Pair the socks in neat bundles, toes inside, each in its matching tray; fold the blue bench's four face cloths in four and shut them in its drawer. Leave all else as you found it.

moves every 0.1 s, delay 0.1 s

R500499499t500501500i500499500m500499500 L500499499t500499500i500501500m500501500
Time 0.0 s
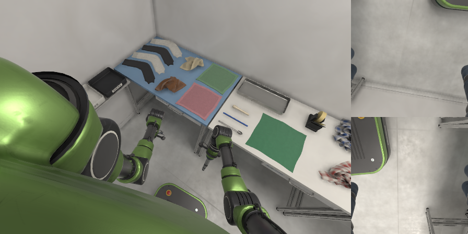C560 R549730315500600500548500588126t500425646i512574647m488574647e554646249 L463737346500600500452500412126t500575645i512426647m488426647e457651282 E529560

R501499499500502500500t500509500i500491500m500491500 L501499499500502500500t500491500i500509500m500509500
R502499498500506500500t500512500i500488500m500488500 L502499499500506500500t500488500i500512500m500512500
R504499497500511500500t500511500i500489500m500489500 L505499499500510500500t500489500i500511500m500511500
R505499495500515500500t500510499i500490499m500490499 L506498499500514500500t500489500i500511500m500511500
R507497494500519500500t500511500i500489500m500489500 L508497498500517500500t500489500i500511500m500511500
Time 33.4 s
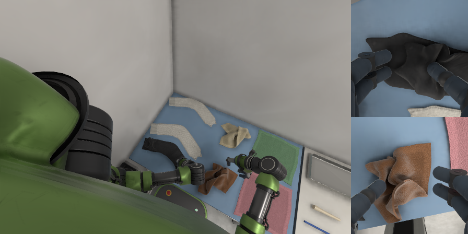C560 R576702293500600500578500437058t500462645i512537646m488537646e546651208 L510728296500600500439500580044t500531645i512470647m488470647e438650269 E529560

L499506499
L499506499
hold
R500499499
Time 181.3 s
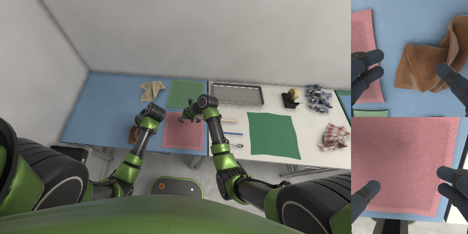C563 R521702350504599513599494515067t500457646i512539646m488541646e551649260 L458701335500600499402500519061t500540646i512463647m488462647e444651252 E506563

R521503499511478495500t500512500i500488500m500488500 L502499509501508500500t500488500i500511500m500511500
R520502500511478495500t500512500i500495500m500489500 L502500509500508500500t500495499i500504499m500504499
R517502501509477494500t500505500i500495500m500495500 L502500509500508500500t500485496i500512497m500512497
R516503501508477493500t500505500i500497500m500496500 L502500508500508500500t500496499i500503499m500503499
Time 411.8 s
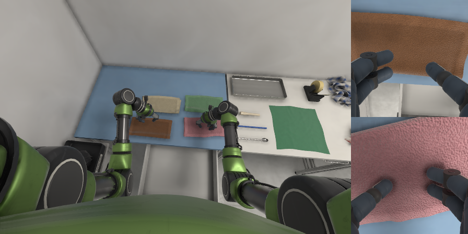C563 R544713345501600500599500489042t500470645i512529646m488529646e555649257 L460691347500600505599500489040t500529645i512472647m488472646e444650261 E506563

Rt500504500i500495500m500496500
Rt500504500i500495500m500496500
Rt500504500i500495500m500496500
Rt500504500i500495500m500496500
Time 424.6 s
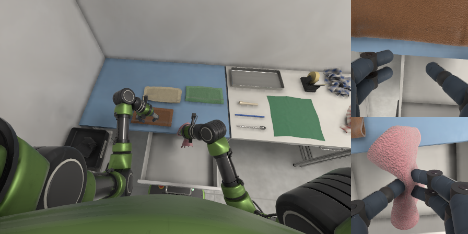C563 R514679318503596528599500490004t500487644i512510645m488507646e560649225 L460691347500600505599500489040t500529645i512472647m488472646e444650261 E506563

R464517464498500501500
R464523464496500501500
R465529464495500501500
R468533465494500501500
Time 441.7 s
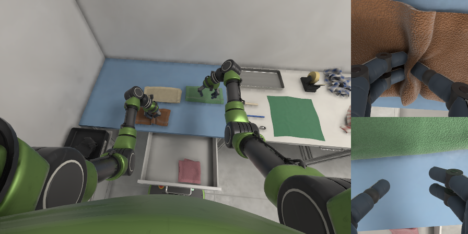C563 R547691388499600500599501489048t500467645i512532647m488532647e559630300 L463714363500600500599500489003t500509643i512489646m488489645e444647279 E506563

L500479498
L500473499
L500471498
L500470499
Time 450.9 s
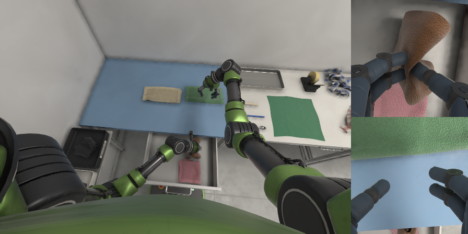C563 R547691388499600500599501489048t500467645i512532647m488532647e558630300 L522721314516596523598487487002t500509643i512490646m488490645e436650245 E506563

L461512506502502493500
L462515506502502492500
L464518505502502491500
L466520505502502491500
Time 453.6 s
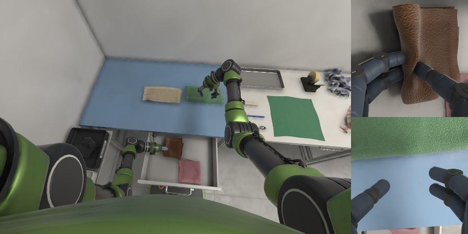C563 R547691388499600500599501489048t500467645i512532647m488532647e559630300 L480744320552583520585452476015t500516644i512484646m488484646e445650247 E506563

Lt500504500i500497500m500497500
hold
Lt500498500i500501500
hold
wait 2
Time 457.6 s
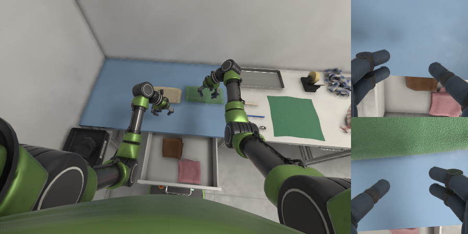C563 R547691388499600500599501489048t500467645i512532647m488532647e558630299 L480692360501600506599500489048t500533645i512468646m488468647e448648273 E506563

L487495558497500501500
L488496554497500500500
L491497544
L493498534499500500500
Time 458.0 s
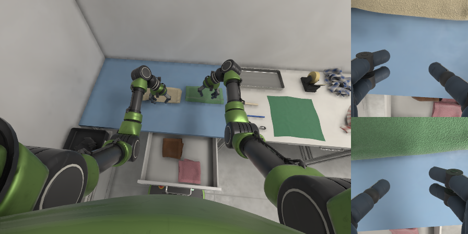C563 R547691388499600500599501489048t500467645i512532647m488532647e558631299 L475691379500600501599500489048t500533645i512468646m488468647e448641294 E506563

L496498520
L498498510
hold
hold
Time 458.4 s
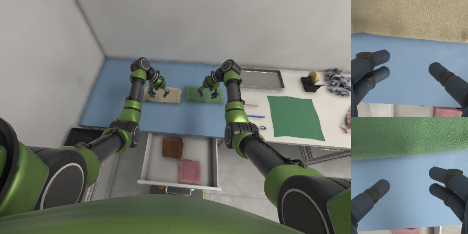C563 R547691387499600500599501489048t500467645i512532647m488532647e558631299 L473690388500600500599500489048t500533645i512468646m488468647e448636303 E506563

hold
B501500500
B507500500
B519500499
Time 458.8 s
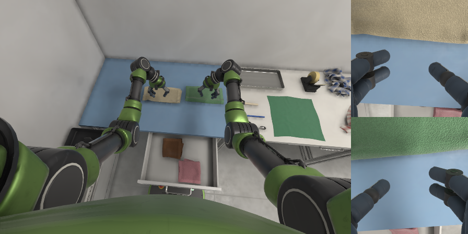C563 R547691388499600500599501489048t500467645i512532647m488532647e558631299 L473690389500600500599500489048t500533645i512468646m488468647e448636304 E506563

B530500499
B537500498
B537500498
L500500500 B531500499
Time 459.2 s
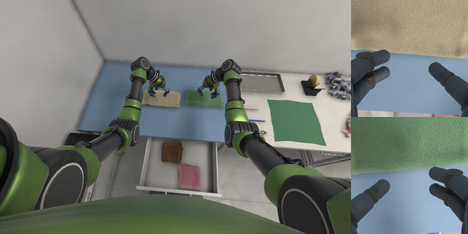C563 R547691389499600500599501489048t500467645i512532647m488532647e559630301 L474690390500600501599500489048t500533645i512468646m488468647e449635305 E506563

B519500500
hold
hold
hold
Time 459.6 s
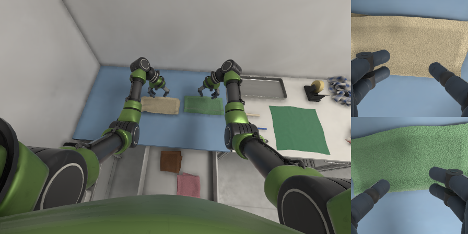C564 R547691385499600499599501489048t500467645i512532647m488532647e558631295 L473691386500600500599500489048t500533645i512468646m488468647e448636300 E506563

hold
hold
hold
hold
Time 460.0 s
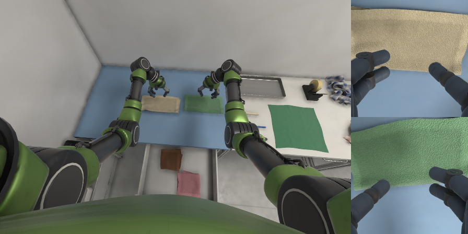C563 R547690388499600500599501489048t500467645i512532647m488532647e559630300 L473690389500600501599500489048t500533645i512468646m488468647e449635305 E506563

hold
hold
hold
hold
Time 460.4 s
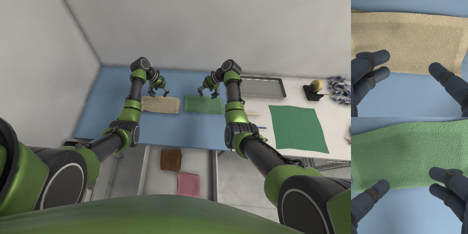C563 R547691387499600500599501489048t500467645i512532647m488532647e558631299 L473690388500600500599500489048t500533645i512468646m488468647e448636303 E506563

hold
R498513500 L500513499
R496525499 L501526497
R494534497 L501535495
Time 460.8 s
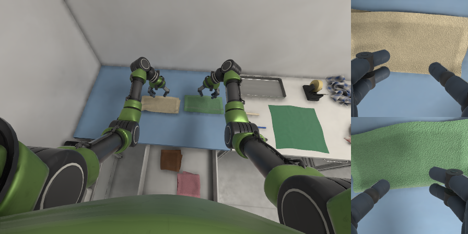C563 R547691388499600500599501489048t500467645i512532647m488532647e558630299 L473691388500600500599500489048t500533645i512468646m488468647e448636303 E506563

R494534498 L501535495
R495532498 L501533496500499500500
R496529499500499499500 L501530497
R497525499 L501526498
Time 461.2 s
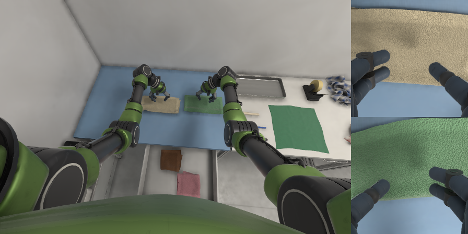C563 R545703387499600500599501489048t500467645i512532647m488532647e558629301 L474702387500600500599500490048t500533645i512468646m488468647e449636303 E506563

R498521499 L501522498
R499517498 L500518498
R499514498 L500514498
R499512498 L500511498
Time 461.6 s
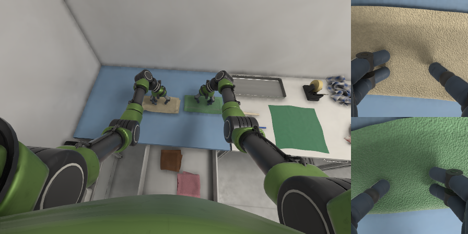C563 R545711387500600499600500490048t500467645i512532647m488532647e557627304 L474711387500600500600500490048t500533645i512468646m488468647e449635304 E506563

R500509498 L500508499
L500506499
R500504498
hold
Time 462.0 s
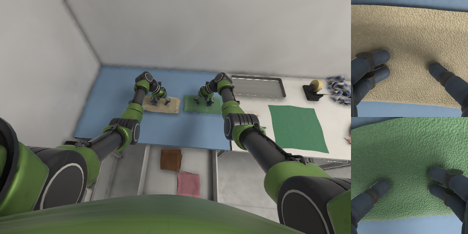C563 R544714388500600500600500490048t500467645i512532646m488532646e558625306 L474713388500600500600500490047t500533645i512468646m488468646e449634306 E506563

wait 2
R500503498t500504500i500496500m500496500 Lt500496500i500504500m500504500
Rm500495500 Lt500495500
Rt500505500
Rt500504500i500496500m500495500 Lt500495500i500504500m500504500
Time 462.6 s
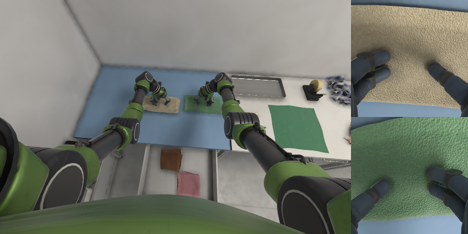C563 R545714388500600500600500490045t500468645i512530646m488531646e558624307 L474714388500600500600500490044t500531645i512470646m488470646e449634307 E506563

Rt500504500i500496500m500495500 Lt500495500i500504500m500504500
Rt500504500
Rt500504500i500496500m500495500 Lt500496500i500504500m500504500
Rt500504500i500496500 Lt500496500i500504500m500504500
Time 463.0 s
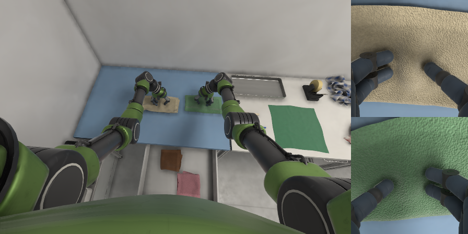C563 R545714388500600500600500490038t500472645i512527646m488527646e558624307 L474714388500600500600500490037t500526645i512473646m488473646e449634307 E506563

Rt500504500m500496500 Lt500496500
Rt500504500i500496500m500496500 Lt500496500i500504500m500504500
Rt500504500m500496500 Lt500496501i500504501m500504501
Rt500504501i500497501m500496501 Lt500496501
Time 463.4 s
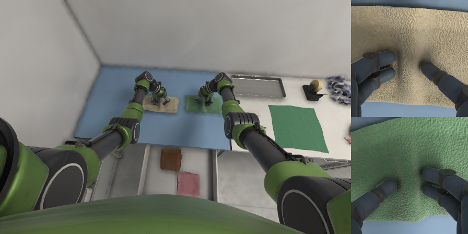C563 R544714388500600500600500490031t500476645i512524646m488523646e558624307 L474714388500600500600500490030t500523645i512476646m488476646e449634307 E506563

Rt500504501i500497501m500496501 Lt500495500i500504500m500504500
Rt500504500i500496500m500496500 Lt500494500i500505500m500505500
Rt500506500i500495500m500494500 Lt500494500i500505500m500505500
Rt500506500i500495500m500494500 Lt500495500i500505500
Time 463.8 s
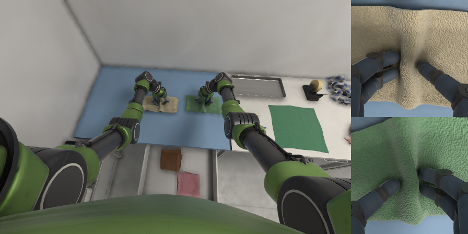C563 R544713388500600500600500490024t500479646i512520646m488520647e558624307 L474713388500600501600500490022t500518646i512480646m488479646e449634307 E506563

Rt500505500 Lt500494500i500505500m500505500
R500503497500500500500t500506500i500496501m500495500 Lt500499499i500505500m500505500
Rt500506500i500496501m500495500 Li500505500m500505500
Rt500506500i500495500m500494500 Li500505500m500505500
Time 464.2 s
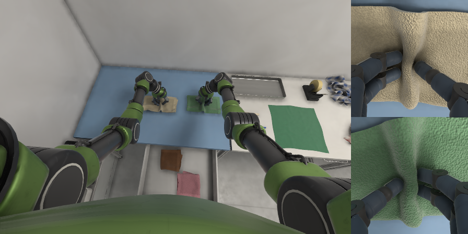C563 R544713388500600500600500490014t500484646i512516646m488515647e558624307 L474713388500600501600500490014t500515646i512483647m488483647e449634307 E506563

Rt500501500i500494500m500494500 Li500506500m500505500
Rt500500499i500494499m500493499 Lm500505500
Ri500494499m500498499 Lt500501500i500506500m500505500
Ri500493499 Li500506500m500505500
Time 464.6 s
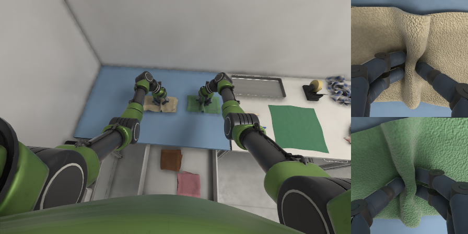C563 R545713388500600500600500490010t500485646i512513647m488511648e558625307 L474713388500600501600500490011t500516645i512488647m488487647e449634307 E506563

Li500506500m500506500
Rt500507497i500495498m500494498 Li500507499
Rt500519491i500487493m500485494 Li500502499m500506499
Rt500529484i500479489m500477489 Lt500500501m500506499
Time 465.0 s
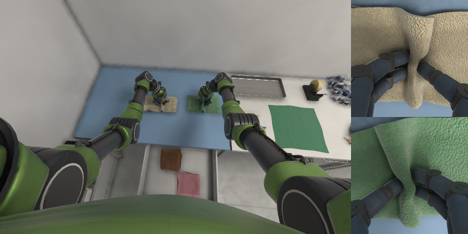C563 R545713388500600500600500490009t500485646i512510647m488511647e558625307 L474713388500600501600500490009t500518645i512492647m488491647e449634307 E506563

Rt500531481i500476487m500475487 Lm500506499
Ri500477488 Lt500489496i500510496m500509496
Rt500530482m500477488 Lt500477489i500520491m500518491
Lt500468482i500527486m500525486
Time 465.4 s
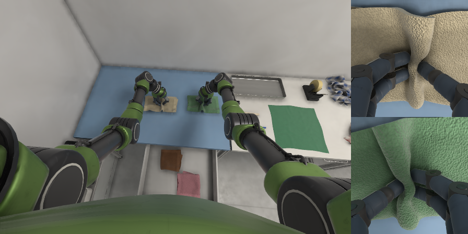C563 R545714388500600500600500490005t500487644i512509645m488508646e558625306 L474713388500600500600500490006t500517645i512493646m488494647e449634307 E506563

Lt500470483i500524487
Lm500523487
hold
Lm500522487
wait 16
R500495498 L500495497
R500486498 L500487497
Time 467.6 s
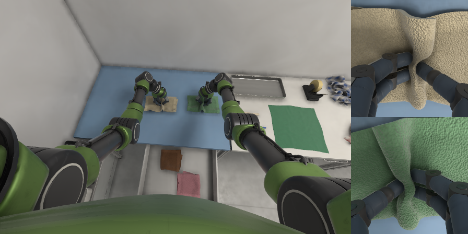C563 R545714388500600500600500490005t500487644i512509645m488508646e558625306 L474713388500600501600500490002t500515644i512495646m488496646e449634306 E506563

R500479498 L500479497
R500473498 L500473498t500472484
R500470497 L500470498
R500469497 L500470498
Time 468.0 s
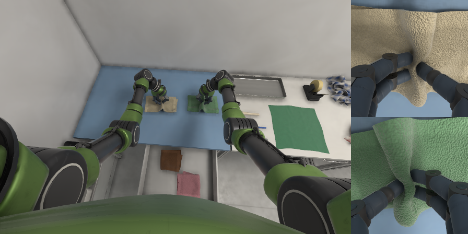C563 R544707387500600500600500490005t500487644i512509645m488508646e557628302 L474707387500600500600500490001t500515644i512496646m488496645e449635303 E506563

R500468497 L500469498
R499468497501500500500 L500468498501500500500
R499466496 L500466497
R499466494502500500500 L500465495
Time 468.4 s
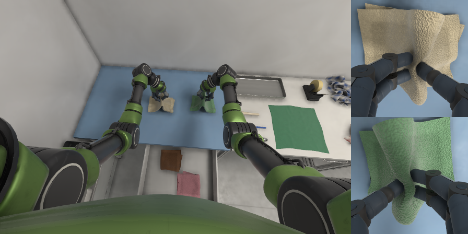C563 R544697387500600501600500490005t500487644i512509645m488508646e557631299 L474697387500600501600500490001t500515644i512496646m488496645e449637302 E506563

R499464493 L499464494501500500500
R498463492 L499463493501500500500
R498461490501500500500 L499462492502500500500
R498462490 L499463493
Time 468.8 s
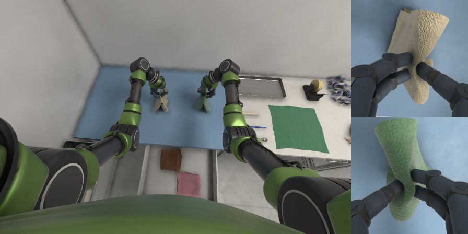C563 R544685385500600502600500490005t500487644i512509645m488508646e557633296 L474685385500600502600500490001t500515644i512496646m488496645e448638300 E506563

R499472492501500500500 L500473494
R499485495 L500484496
hold
hold
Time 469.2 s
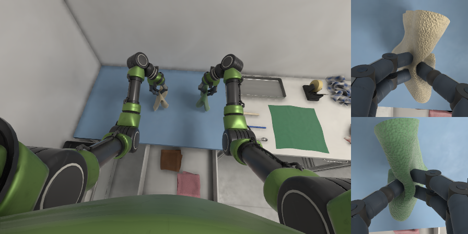C563 R544677383501600503600500490005t500487644i512509645m488508646e557635294 L474677384500600503600500490001t500515644i512496646m488496645e448638299 E506563

hold
hold
hold
hold
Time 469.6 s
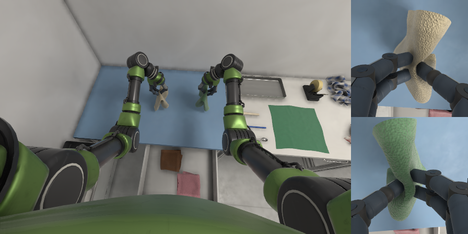C563 R543677383501600503600500490005t500487644i512509645m488508646e557634294 L474677384500600503600500490001t500515644i512496646m488496645e448638299 E506563

hold
hold
hold
hold
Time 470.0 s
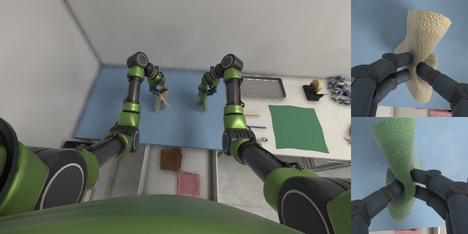C563 R543677383501600503600500490005t500487644i512509645m488508646e557634294 L474677384500600503600500490001t500515644i512496646m488496645e448638299 E506563

hold
hold
hold
hold
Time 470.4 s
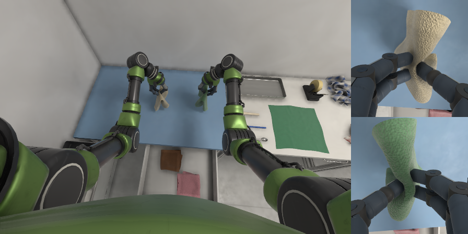C563 R543677383501600503600500490005t500487644i512509645m488508646e557634294 L474677384500600503600500490001t500515644i512496646m488496645e448638299 E506563

hold
hold
hold
hold
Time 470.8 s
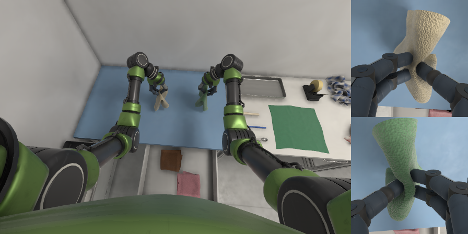C563 R543677383501600503600500490005t500487644i512509645m488508646e557634294 L474677384500600503600500490001t500515644i512496646m488496645e448638299 E506563

hold
hold
hold
hold
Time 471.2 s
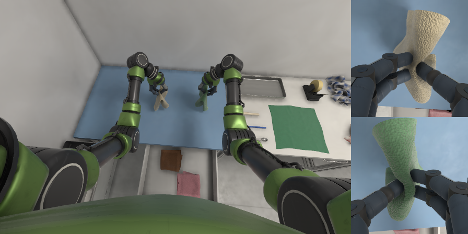C563 R543677383501600503600500490005t500487644i512509645m488508646e557634294 L474677384500600503600500490001t500515644i512496646m488496645e448638299 E506563

hold
hold
hold
hold
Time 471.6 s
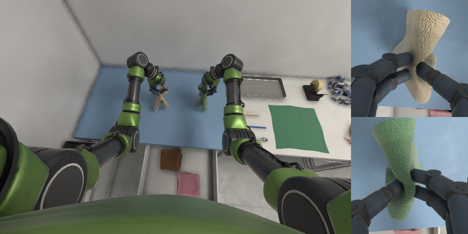C563 R543677383501600503600500490005t500487644i512509645m488508646e557634294 L474677384500600503600500490001t500515644i512496646m488496645e448638299 E506563

hold
hold
hold
hold
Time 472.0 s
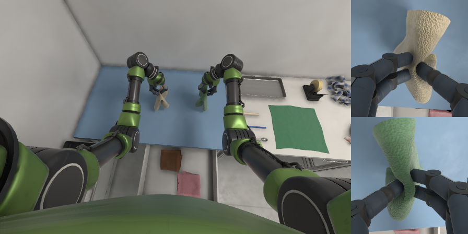C563 R543677383501600503600500490005t500487644i512509645m488508646e557634294 L474677384500600503600500490001t500515644i512496646m488496645e448638299 E506563

B496500500
B484500500
B468500500
B455500499
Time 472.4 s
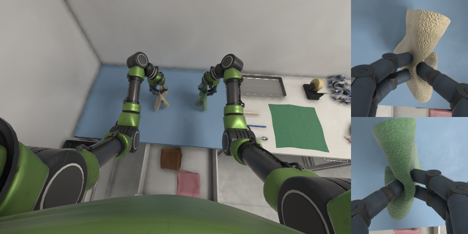C564 R543678382500600503600500490005t500487644i512509645m488508646e556634292 L474678382500600503600500490001t500515644i512496646m488496645e448638297 E506563

L499495492 B449500499
B451500499
B462500500
B479500500
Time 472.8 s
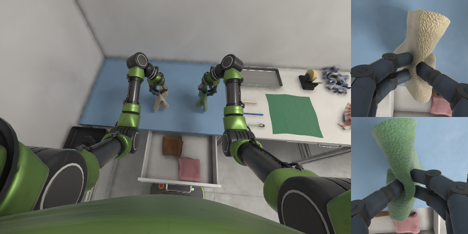C563 R543676384501600504600500490005t500487644i512509645m488508646e557635298 L474676384500600504600500490001t500515644i512496646m488496645e449639303 E506563

hold
hold
hold
hold
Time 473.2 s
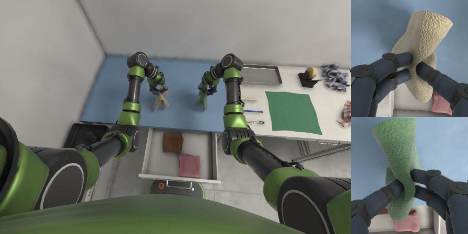C563 R544678383501600503600500490005t500487644i512509645m488508646e557634293 L474678384500600503600500490001t500515644i512496646m488496645e448638298 E506563

hold
hold
hold
hold
